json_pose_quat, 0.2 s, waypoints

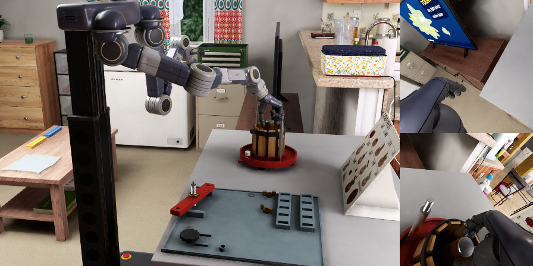R 589 187 172, 0 1 -100, 84 54 0, 45, tips 15 16 124, 23 77 125, 6 77 125, -10 40 66, -21 39 60. L 238 451 254, 0 -10 -100, -48 -87 9, 96, tips 15 12 123, 21 -106 124, 4 -106 125, -13 -107 122, -28 -104 102. Base. Camera 629 -1590 715, -18 93 -32, 98 18 -1
{"right": {"position": [0.589, 0.187, 0.172], "rotation": [0.003, -0.478, -0.878, -0.004], "gripper": 0.045, "thumb": [0.015, 0.016, 0.124], "index": [0.023, 0.077, 0.125], "middle": [0.006, 0.077, 0.125], "ring": [-0.010, 0.040, 0.066], "little": [-0.021, 0.039, 0.060]}, "left": {"position": [0.238, 0.451, 0.254], "rotation": [0.047, 0.968, -0.246, 0.010], "gripper": 0.096, "thumb": [0.015, 0.012, 0.123], "index": [0.021, -0.106, 0.124], "middle": [0.004, -0.106, 0.125], "ring": [-0.013, -0.107, 0.122], "little": [-0.028, -0.104, 0.102]}, "base": [0.000, 0.000, 0.000]}

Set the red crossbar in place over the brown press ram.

{"right": {"position": [0.589, 0.187, 0.173], "rotation": [0.004, -0.478, -0.879, -0.005], "gripper": 0.046}}
